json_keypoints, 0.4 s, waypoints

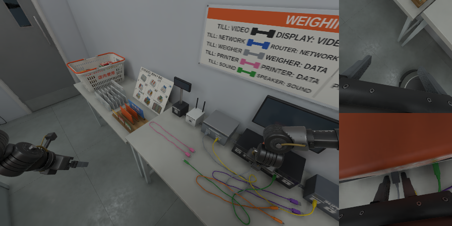R 453 -434 43, 29 -29 -91, -71 -70 0, 27. L 414 424 138, 41 -7 -91, -17 -98 0, 110. Base. Head 0 42. Camera 134 0 683, 74 0 -67, 0 -100 0
{"right": {"points": [417.7, -399.2, 152.8, 469.5, -417.5, 43.6, 436.3, -450.5, 43.4]}, "left": {"points": [364.0, 432.6, 246.4, 402.5, 359.6, 137.7, 425.0, 487.6, 137.4]}, "base": [0.0, 0.0, 0.000], "head": [0.000, 0.737]}

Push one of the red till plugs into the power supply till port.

{"right": {"points": [415.3, -395.4, 157.3, 466.2, -413.2, 47.5, 433.2, -446.5, 47.6]}, "left": {"points": [361.7, 428.3, 242.2, 404.6, 357.8, 133.5, 419.2, 487.0, 133.2]}}
